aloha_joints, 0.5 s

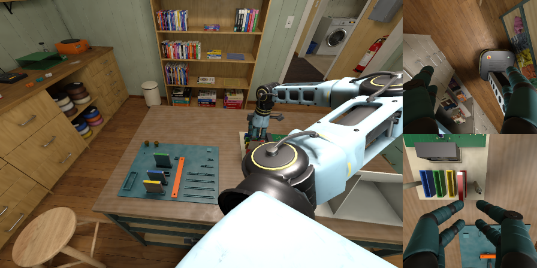R joints 63 126 -91 103 -79 65 35, 186 -621 162, 0 0 -100, -50 87 0, 18, tips 19 -17 131, 19 18 131, -19 17 131, -19 -16 131. L joints 98 104 -96 139 -90 93 -55, 299 357 230, 0 0 -100, 0 -100 0, 112, tips 19 66 131, 19 -66 131, -19 -66 131, -19 66 131. Torso joints 756. Base. Head -55 44. Camera 97 -68 660, 41 -59 -70, -82 -57 0
[1.718, 1.810, -1.680, 2.422, -1.572, 1.617, -0.956, 1.00, 0.019, 0.066, 0.131, 0.019, -0.066, 0.131, -0.019, -0.066, 0.131, -0.019, 0.066, 0.131, 1.106, 2.196, -1.580, 1.797, -1.385, 1.134, 0.608, 0.17, 0.019, -0.017, 0.131, 0.019, 0.018, 0.131, -0.019, 0.017, 0.131, -0.019, -0.016, 0.131, 0.756, 0.000, 0.000, 0.000, -0.958, 0.769]

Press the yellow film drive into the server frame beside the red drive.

[1.719, 1.810, -1.680, 2.422, -1.570, 1.618, -0.957, 1.00, 0.019, 0.066, 0.131, 0.019, -0.066, 0.131, -0.019, -0.066, 0.131, -0.019, 0.066, 0.131, 1.057, 2.004, -1.396, 2.089, -1.527, 1.211, 1.145, 0.17, 0.019, -0.018, 0.131, 0.019, 0.018, 0.131, -0.019, 0.018, 0.131, -0.019, -0.018, 0.131, 0.756, 0.000, 0.000, 0.000, -0.958, 0.769]
